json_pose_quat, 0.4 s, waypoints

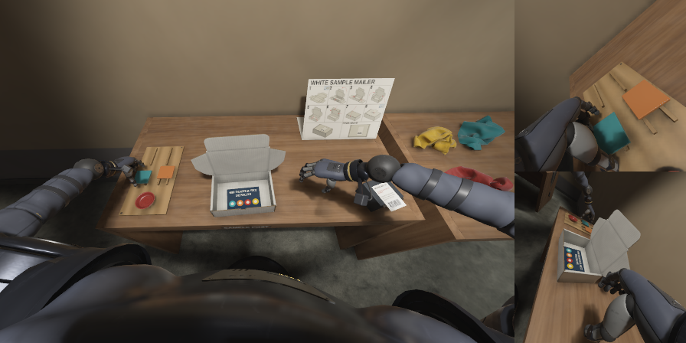R 441 -149 172, 5 13 -99, 36 92 14, 72, tips 15 3 124, 21 90 126, 4 90 126, -12 92 121, -27 93 108. L 454 608 50, 0 0 -100, -99 -16 0, 61, tips 15 5 125, 15 -98 126, 6 -44 74, -10 -40 66, -22 -39 59. Base. Head 8 57. Camera 119 10 720, 53 8 -84, 14 -99 0
{"right": {"position": [0.441, -0.149, 0.172], "rotation": [0.010, 0.185, 0.980, 0.069], "gripper": 0.072, "thumb": [0.015, 0.003, 0.124], "index": [0.021, 0.090, 0.126], "middle": [0.004, 0.090, 0.126], "ring": [-0.012, 0.092, 0.121], "little": [-0.027, 0.093, 0.108]}, "left": {"position": [0.454, 0.608, 0.050], "rotation": [0.002, 0.762, -0.647, -0.001], "gripper": 0.061, "thumb": [0.015, 0.005, 0.125], "index": [0.015, -0.098, 0.126], "middle": [0.006, -0.044, 0.074], "ring": [-0.010, -0.040, 0.066], "little": [-0.022, -0.039, 0.059]}, "base": [0.000, 0.000, 0.000], "head": [0.141, 1.001]}

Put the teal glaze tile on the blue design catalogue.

{"right": {"position": [0.441, -0.150, 0.172], "rotation": [0.008, 0.182, 0.981, 0.064], "middle": [0.004, 0.090, 0.125], "little": [-0.028, 0.092, 0.108]}, "left": {"position": [0.454, 0.608, 0.030], "rotation": [-0.002, 0.764, -0.645, -0.001], "index": [0.015, -0.099, 0.125], "little": [-0.021, -0.039, 0.060]}, "base": [0.000, 0.000, -0.001], "head": [0.152, 0.995]}
